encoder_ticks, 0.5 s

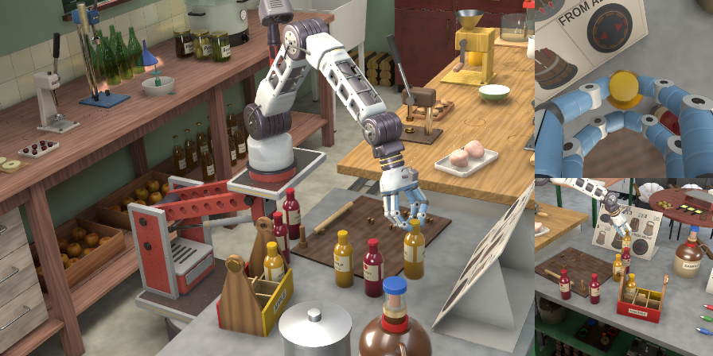R joints 29 35 87 -2 31 93, 930 -362 202, 40 -24 -89, -52 -86 0, 17, tips 18 -16 146, 18 17 146, -18 4 141, -18 -5 141. Torso joints 385. Base. Camera 1475 -1804 1110, -50 75 -44, 85 52 -8
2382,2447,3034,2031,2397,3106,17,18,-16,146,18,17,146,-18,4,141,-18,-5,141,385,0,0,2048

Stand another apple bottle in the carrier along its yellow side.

2452,2443,2903,2049,2533,3075,2,18,10,132,18,-21,125,-18,-19,127,-18,17,126,385,0,0,2048
